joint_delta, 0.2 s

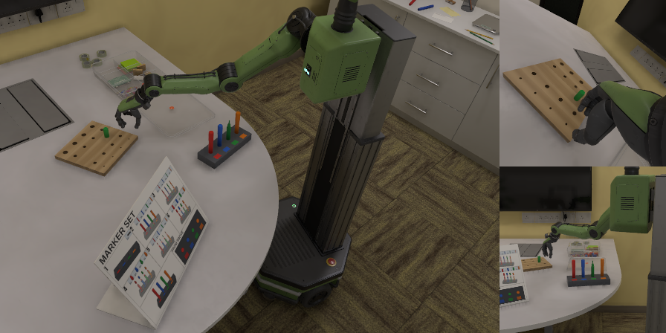R joints 38 19 52 -58 25, 665 -386 86, 0 0 -100, 84 -54 0, 37, tips 15 21 124, 24 73 126, 6 72 125, -10 40 66. Torso joints 742. Base. Camera 892 1019 1247, -35 -62 -70, -91 42 8

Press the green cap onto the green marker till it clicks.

R496501509496501501t500500500r500500500 B553499486
